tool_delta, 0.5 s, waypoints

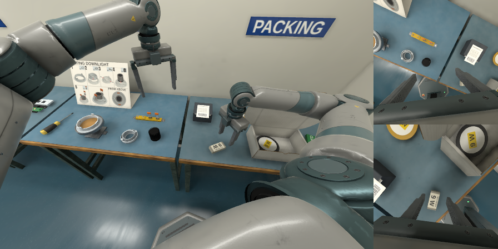R 198 519 386, 2 100 3, 45 2 -89, 70. L -121 307 484, 0 100 0, 90 0 43, 128. Base. Camera 1411, 0 74 67, 100 0 0

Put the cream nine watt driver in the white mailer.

R469495509498496512500 L500500500500500500500 B500500500
